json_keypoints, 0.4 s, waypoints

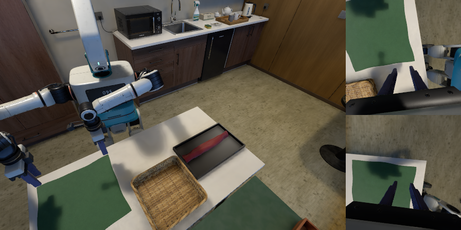R 429 -371 927, 0 0 -100, -99 -14 0, 43. L 369 -86 927, 0 0 -100, -99 -14 0, 44. Base. Camera 960 30 1651, -66 30 -69, 38 92 3
{"right": {"points": [429.3, -371.2, 1046.7, 460.4, -366.5, 926.6, 397.7, -375.5, 926.7]}, "left": {"points": [369.3, -85.8, 1046.8, 337.5, -90.8, 926.9, 400.8, -81.8, 926.7]}, "base": [0.0, 0.0, 0.000]}

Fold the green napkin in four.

{"right": {"points": [428.5, -370.9, 1047.0, 459.7, -366.3, 927.0, 397.0, -375.4, 927.1]}, "left": {"points": [368.5, -85.9, 1047.2, 336.7, -90.8, 927.3, 400.0, -81.8, 927.2]}, "base": [59.8, 1.8, 0.056]}
